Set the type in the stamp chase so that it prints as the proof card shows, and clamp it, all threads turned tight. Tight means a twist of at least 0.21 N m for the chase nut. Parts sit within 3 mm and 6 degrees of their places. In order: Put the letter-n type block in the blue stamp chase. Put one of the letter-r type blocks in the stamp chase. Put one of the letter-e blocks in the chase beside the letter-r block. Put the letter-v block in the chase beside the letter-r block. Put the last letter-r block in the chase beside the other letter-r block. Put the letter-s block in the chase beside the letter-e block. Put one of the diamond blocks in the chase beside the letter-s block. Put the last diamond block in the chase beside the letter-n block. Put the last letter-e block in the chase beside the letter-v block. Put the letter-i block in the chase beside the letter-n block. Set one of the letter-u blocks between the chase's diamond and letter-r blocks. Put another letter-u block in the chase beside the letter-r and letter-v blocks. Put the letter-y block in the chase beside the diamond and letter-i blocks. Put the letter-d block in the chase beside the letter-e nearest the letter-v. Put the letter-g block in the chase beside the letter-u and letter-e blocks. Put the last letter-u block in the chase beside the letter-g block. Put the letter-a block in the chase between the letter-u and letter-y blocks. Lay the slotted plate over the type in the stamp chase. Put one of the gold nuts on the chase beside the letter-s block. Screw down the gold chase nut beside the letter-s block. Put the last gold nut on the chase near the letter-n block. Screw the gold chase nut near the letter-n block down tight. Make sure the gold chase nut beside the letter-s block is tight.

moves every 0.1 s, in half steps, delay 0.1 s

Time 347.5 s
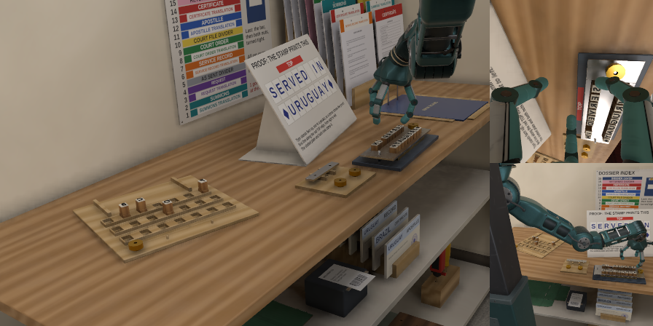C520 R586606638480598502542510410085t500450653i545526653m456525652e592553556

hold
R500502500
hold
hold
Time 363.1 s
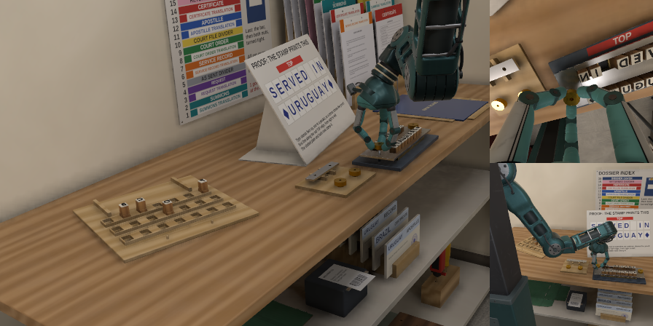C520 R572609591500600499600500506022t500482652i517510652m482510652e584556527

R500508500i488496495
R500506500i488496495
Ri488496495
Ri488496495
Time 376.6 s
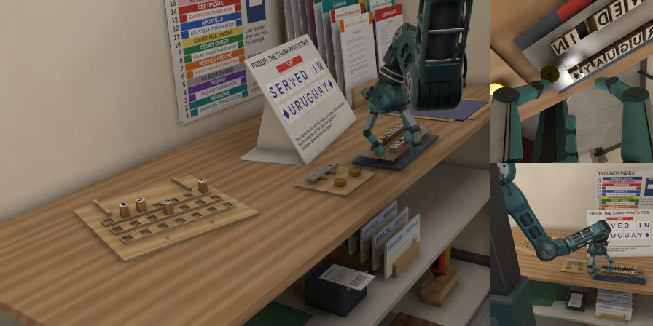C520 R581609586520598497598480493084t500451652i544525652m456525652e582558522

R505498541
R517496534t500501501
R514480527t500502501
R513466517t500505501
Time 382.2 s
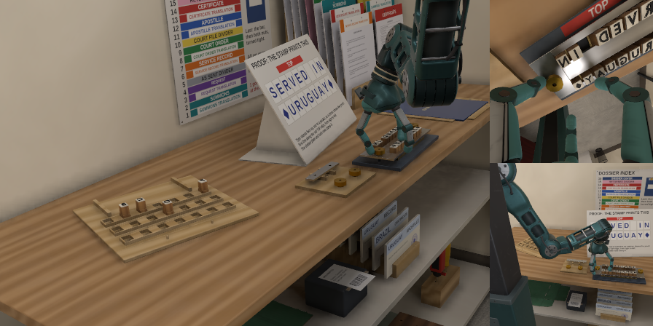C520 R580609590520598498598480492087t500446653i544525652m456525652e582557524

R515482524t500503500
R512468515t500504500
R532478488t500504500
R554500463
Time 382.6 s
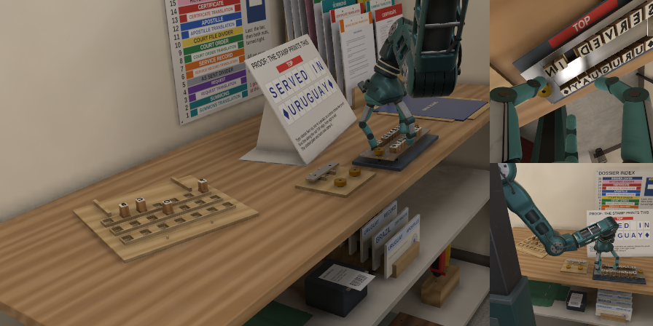C520 R583606595520598498598480492086t500447653i544525652m456525652e583555530

R544508464
R518502485
hold
R498502501
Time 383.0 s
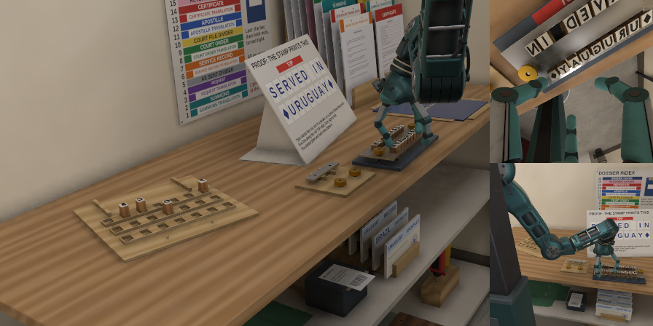C520 R591606589520598498598480492085t500449653i544525652m456525652e586557525

hold
hold
hold
R502500499
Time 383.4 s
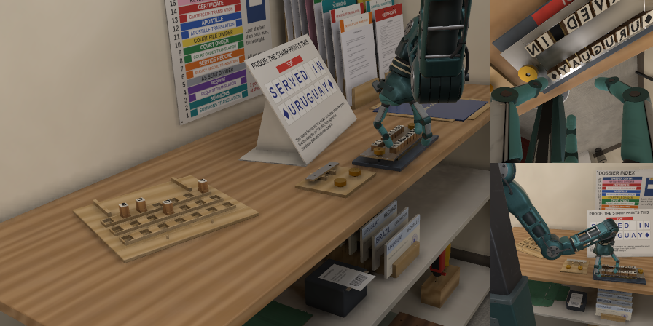C520 R590606590520598498598480492085t500449653i544525652m456525652e586557525

hold
hold
hold
R499512498
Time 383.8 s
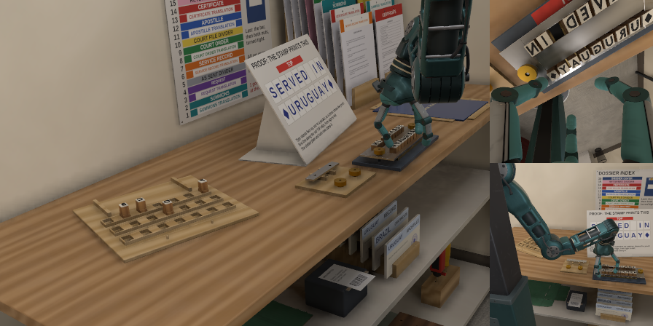C520 R591606589520598498598480492085t500449653i544525652m456525652e586557525

R497524497
R491520486
R482506479
R472500476
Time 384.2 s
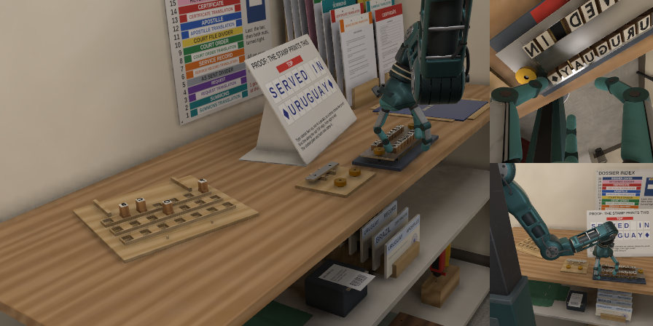C520 R589609588520598498598480492084t500450653i544525652m456525652e585558522

R464500484
R461500498t500495500
R463500514t500493500
R473500531t500493500
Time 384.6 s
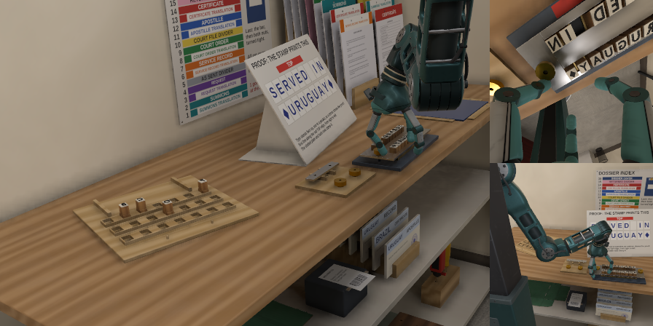C520 R584609585520598498598480492081t500454652i544525652m456525652e583559520

R488500541t500494500
R506498540
R517496534t500501500
R516480526t500502500
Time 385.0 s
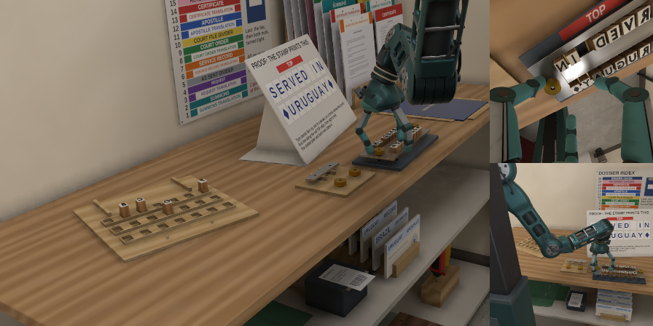C520 R580609591520598498598480492087t500445652i544525652m456525652e582557526

R514468514t500504500
R534478487t500503500
R554502463
R542522465t500502500
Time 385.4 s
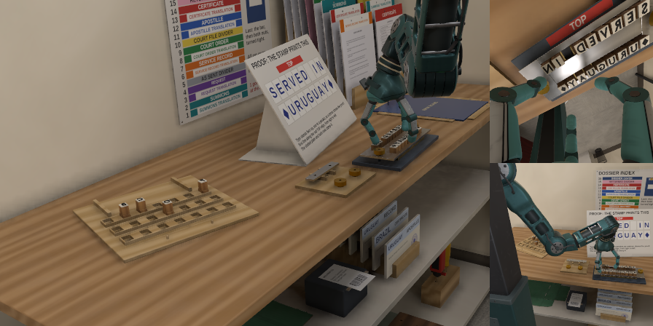C520 R585605594520598498598480492086t500448652i544525652m456525652e584555529

R513526484
R491518486
R480508480
R471502479
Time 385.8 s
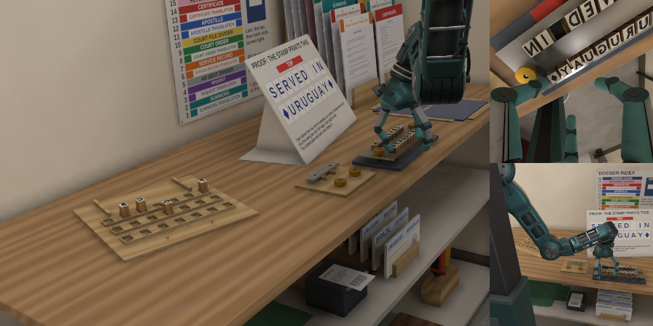C520 R589609588520598498598480492084t500450652i544525652m456525652e585558522

R464500484
R460500496t500494501
R464500513t500493501
R473500531t500492501
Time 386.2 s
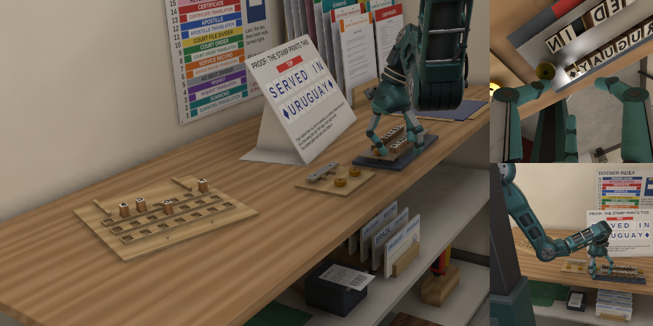C520 R584609585520598498598480492081t500454652i544525652m456525652e583559520

R488500541
R505498541t500498500
R517496534t500501500
R515480524t500503500
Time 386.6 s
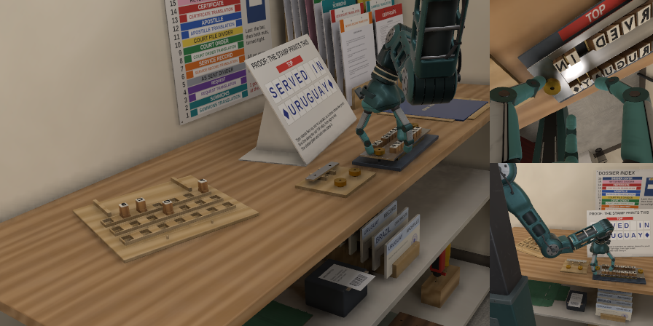C520 R581609592520598498598480492088t500444653i544525652m456525652e583556527

R514468514
R534478487t500504499
R554500463
R542508465
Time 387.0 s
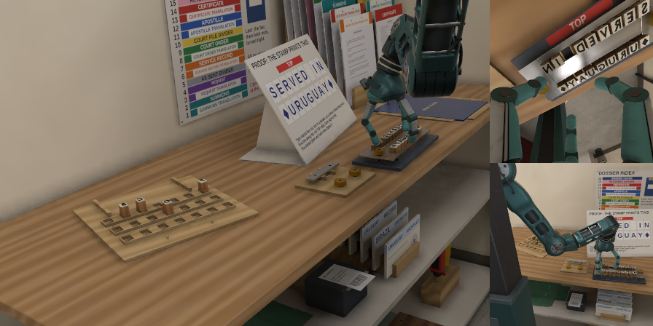C520 R587605592520598498598480492085t500449652i544525652m456525652e585556526

R518504485
hold
hold
hold
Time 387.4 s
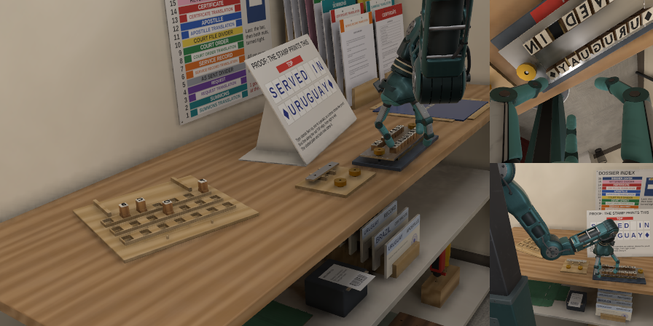C520 R591606589520598498598480492084t500450652i544525652m456525652e586557525

hold
R498512501
R493524498
R488520490
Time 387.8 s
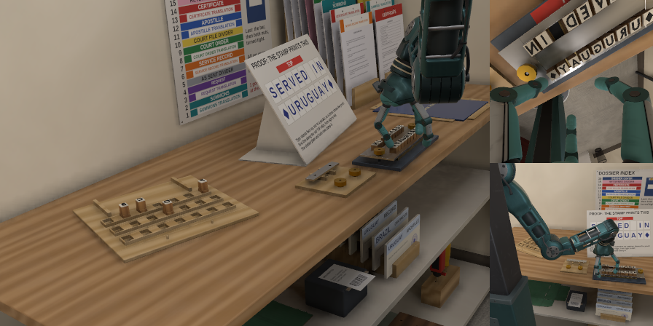C520 R591607589520598498598480492084t500450652i544525652m456525652e586557525

R482506479
R473500478t500499501
R463500482
R458500496t500493501
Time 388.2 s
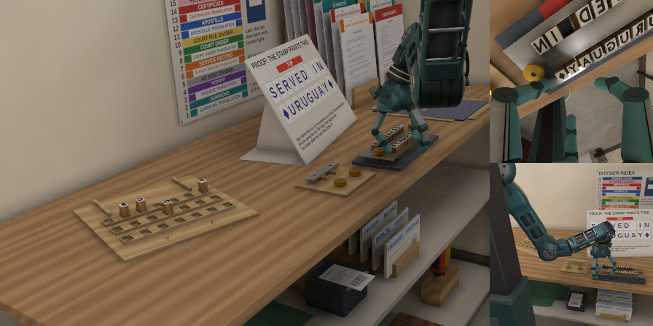C520 R587609586520598498598480492081t500455652i544525652m456525652e584559521

R461500515t500491501
R471500532t500490501
R488500541t500493500
R506500538
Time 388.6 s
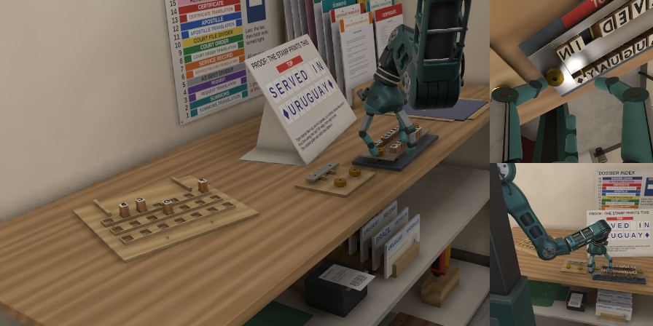C520 R580609587520598498598480493086t500447653i544525652m456525652e582558522

R516496532
R515480524t500503500
R514466514t500504500
R532478488t500504500
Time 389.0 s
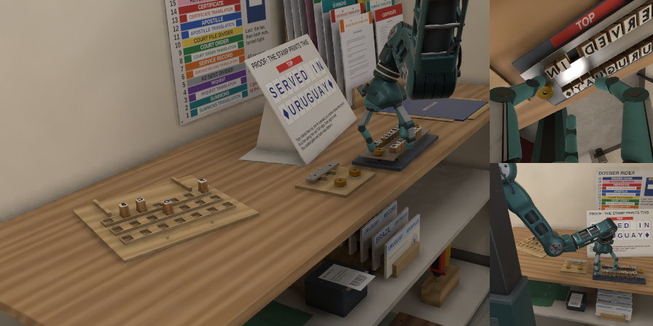C520 R582608594520598498598480492087t500445653i544525652m456525652e583555529

R554500463
R544508464
hold
hold
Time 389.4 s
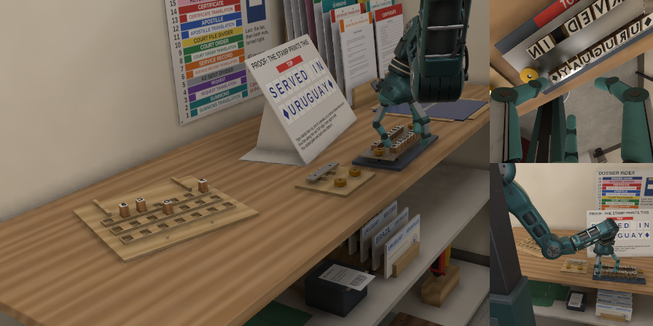C520 R591606589520598498598480492085t500449653i544525652m456525652e586557525

hold
hold
hold
R500514500
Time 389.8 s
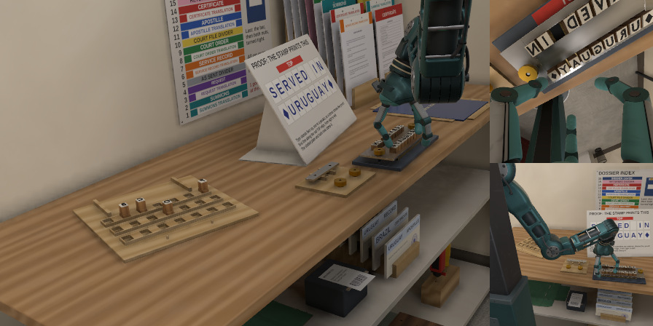C520 R590606589520598498598480492085t500449653i544525652m456525652e586557525

R497524497
R489520487
R482506479
R471500479
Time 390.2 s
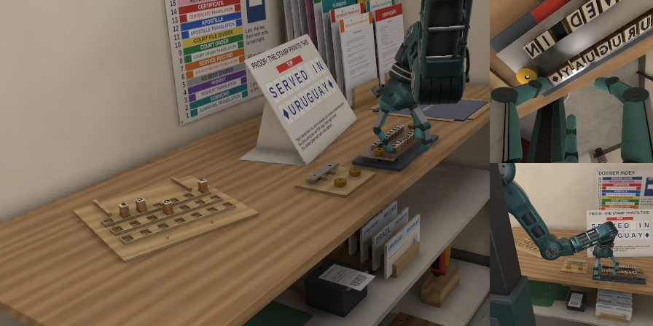C520 R589609588520598498598480492084t500450652i544525652m456525652e585558523

R464500484t500497500
R461500498t500494500
R462498512t500492500
R467482514t500491501
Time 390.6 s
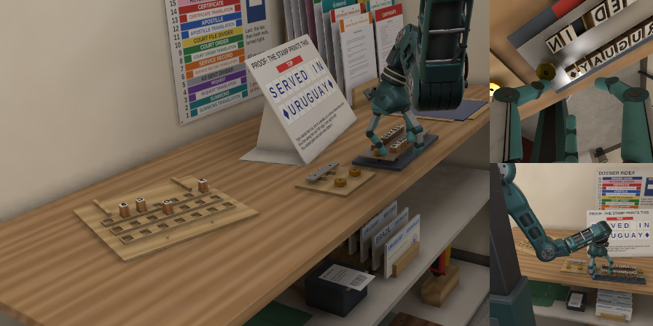C520 R584609585520598498598480492081t500455652i544525652m456525652e583559520

R474466510t500490501
R486474503t500497500
R496490500t500502500
Rt500503500
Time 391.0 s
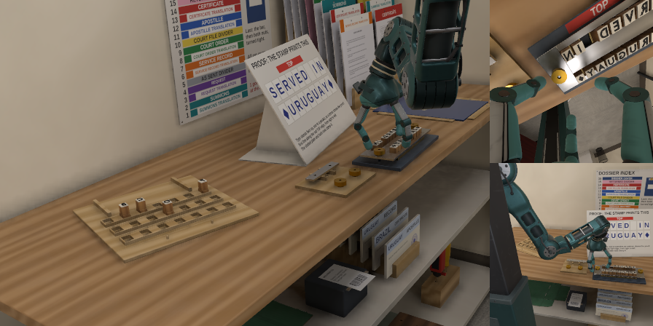C520 R578605587520598498598480492087t500446653i544525652m456525652e581559522

Rt500503500
R498498501t500502500i497499500m502499500
R497484503501498502500t500507500i493496500m507496500
R493474505500496506500t500512500i490494500m510494500
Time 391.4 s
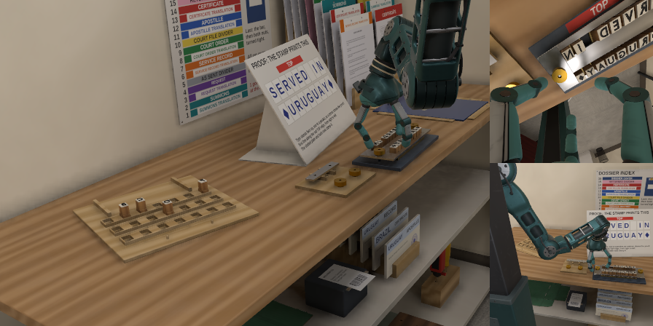C520 R578604587520598498598480492083t500450653i543525652m457525652e581558522

R486484509499490513500t500512500i490494500m510494500
R478502515499484520500t500512500i490494500m510494500
R478512515499482520500t500512500i490494500m511494500
R485518510500484517500m507496500
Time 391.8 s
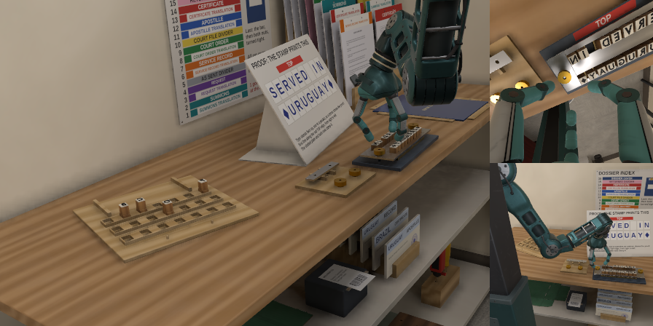C520 R574602589510600499600490500055t500465653i531518652m469518653e583557526

R489520506499486515500t500507498i491495497m509495497
R495518504500490513500t500502500i499499500m502499500
R499510503t500503499i498499499m503498499
R500504500t500511496i488493495m512493495
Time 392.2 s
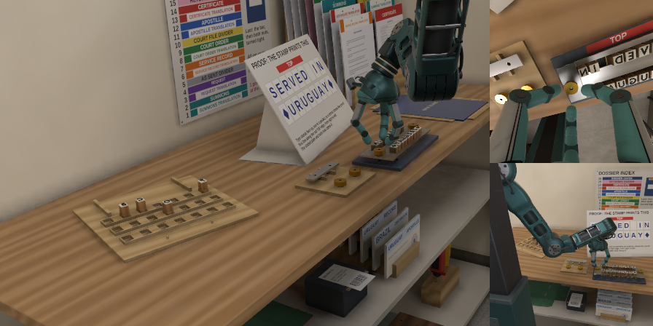C520 R572606590501600500600499509037t500473652i523513651m477513651e584556527

Rt500501501i500500501m500500501
Rt500502500i497499500m503498500
Rt500495502i505503503m494503503
Rt500497501
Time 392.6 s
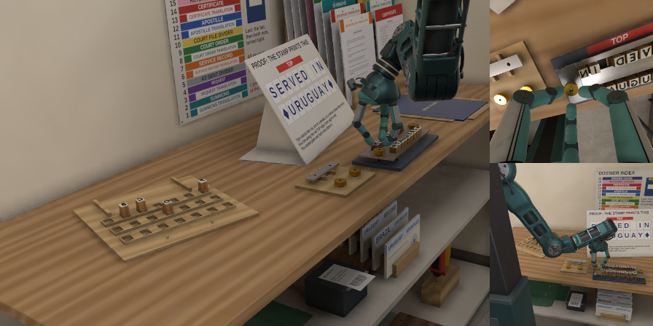C520 R572606590500600500600500509029t500477652i520511651m481511651e584556527

hold
hold
hold
R500512500
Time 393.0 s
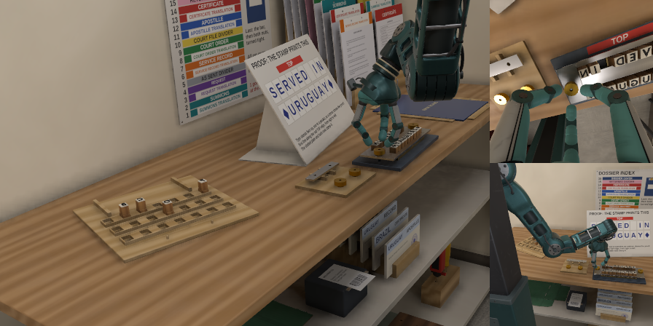C520 R572606590500600500600500509035t500474652i522513652m478513652e584556527

R500522500
R500526500
R500522500
R500518500
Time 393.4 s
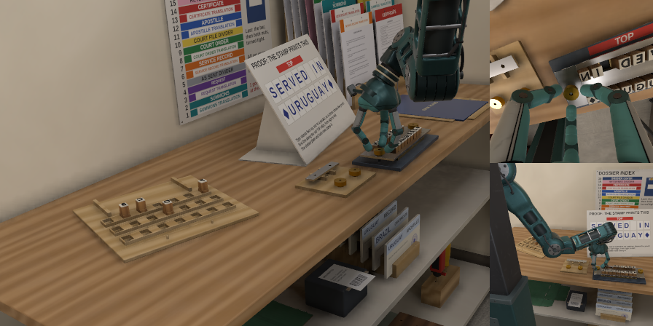C520 R572610590500600500600500509035t500474652i522513652m478513652e584556527

R500514500
R500508500
R500504500
hold
hold
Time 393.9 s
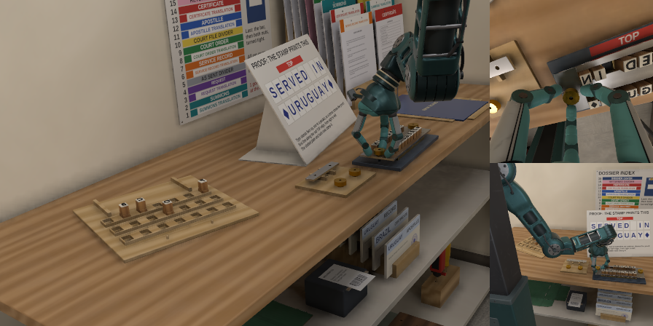C520 R572613590500600500600500509035t500474652i522513652m478513652e584556526

Rt500505500i497498500m504498500
hold
Rt500505500i497498500
Rt500505500i496498500m504498500
Rt500500499m504498500
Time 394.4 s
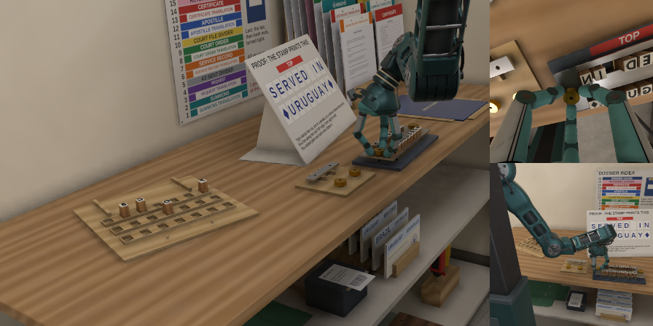C520 R572613590500600500600500509028t500478653i519511652m480512652e584556527

Rt500499500i496498500m504498500
Ri501500500m504498500
Rt500505499i495497498m505497498
Rt500515493i483490490m517490490
Rt500523488i472484481m527485481
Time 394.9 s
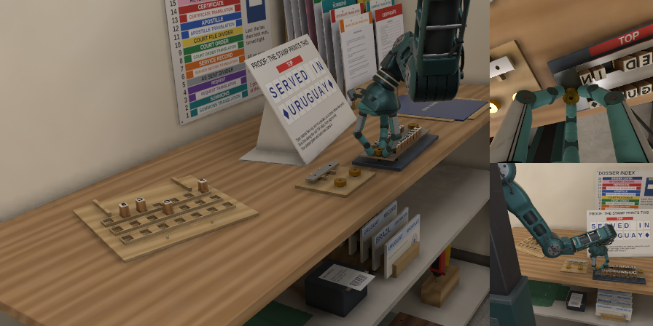C520 R572613590500600500600500509024t500479652i518510652m484509652e584556527

Rt500524486i470483478m529483478
Rt500523487i471483479m529484479
Rt500523488
Ri471484480
hold
R502500499500512500500
R502500499500532500500
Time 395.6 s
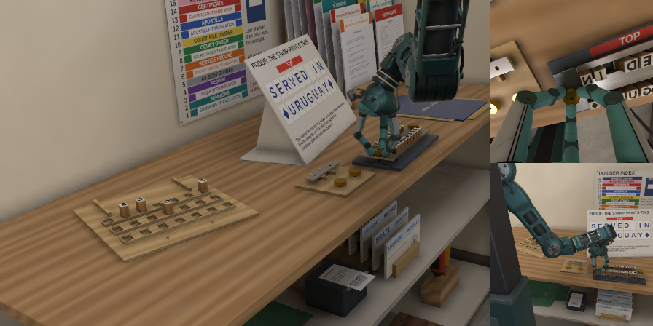C520 R572613590500600500600500509021t500481651i516509651m485509651e584557526

R502500499500550500500
R502500499500556500500
R501500497500544500500
R499500498500524500500
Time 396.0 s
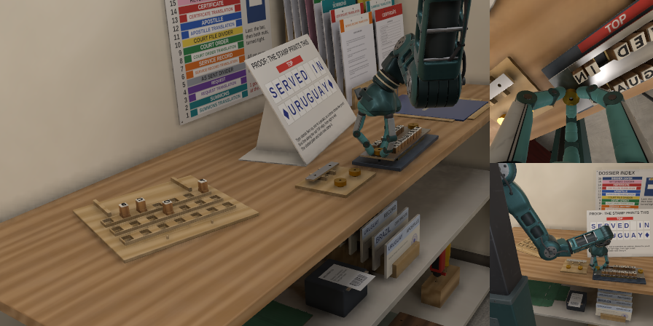C520 R572613591500600500598500480020t500481651i516509651m484509651e583559522

hold
hold
Rt500517491i478488486m522488486
Rt500506497i492496496m508495496
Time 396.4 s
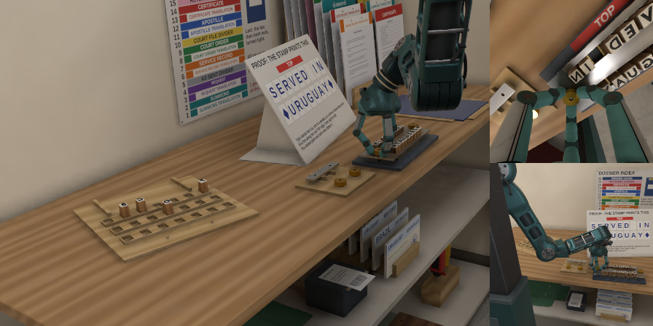C520 R572613591500600500595500470021t500481651i516509651m484509651e583559520

Rt500499500i501500500m500500501
Rt500499500m499500500
Rt500499500i501501500m499501500
Rt500499500
Rm499501500
hold
R500502500500496500500
R500502500500474500500t500500499
R502502499500452500500
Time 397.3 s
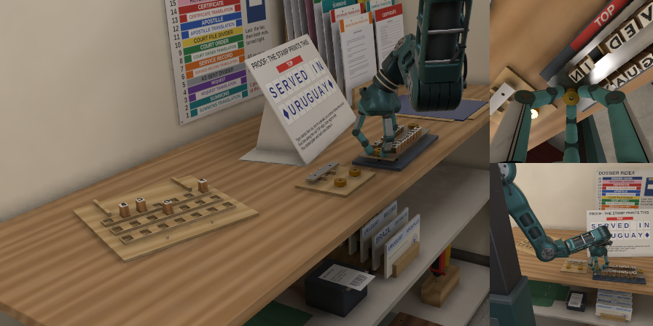C520 R572613590500600500596500472026t500478652i518511652m482510651e583559521

R500502500500440500500i500500499m499501500
R499500503500442500500
R499500503500460500500
Rt500501500
